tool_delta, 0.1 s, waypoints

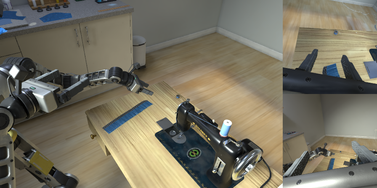R -199 342 493, 52 7 85, 85 -12 -51, 110. L 39 696 902, 76 60 24, 30 0 -95, 62. Camera 1537, 0 63 78, 100 0 0

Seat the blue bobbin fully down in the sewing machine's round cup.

R500500500 L511499531500500500490
